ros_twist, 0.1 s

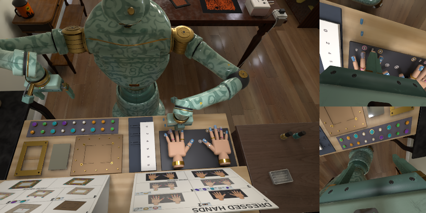R 370 -295 1024, -6 1 -100, 1 -100 -1, 110. L 456 215 851, 0 0 -100, -3 100 0, 0. Base. Camera 778 71 1682, -47 7 -88, 5 100 5

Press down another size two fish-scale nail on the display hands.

right_twist: {linear: {x: 0.000, y: 0.000, z: 0.000}, angular: {x: 0.00, y: 0.00, z: 0.00}}
right_gripper: {position: 0.110}
left_twist: {linear: {x: 0.000, y: 0.000, z: 0.000}, angular: {x: 0.00, y: 0.00, z: 0.00}}
left_gripper: {position: 0.000}
cmd_vel: {linear: {x: 0.000, y: 0.000}, angular: {z: 0.00}}
